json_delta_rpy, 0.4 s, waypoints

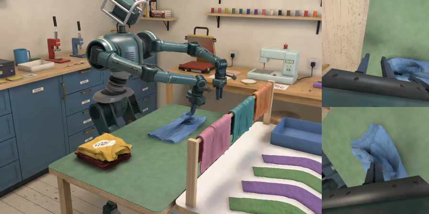R 478 91 860, -27 17 -95, 93 -19 -30, 2. L 559 281 909, 1 0 -100, 2 -100 0, 33. Base. Camera 1338 -1562 1534, -52 79 -33, 83 55 0

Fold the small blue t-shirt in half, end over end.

{"right": {"position": {"x": -40.0, "y": -1.2, "z": 43.4}, "rotation": {"roll": -3.8, "pitch": -7.6, "yaw": 4.0}, "grip": 0.00}, "left": {"position": {"x": 0.0, "y": 0.3, "z": -0.1}}, "base": {"forward": 0.0, "left": 0.1, "turn_left": 0.0}}
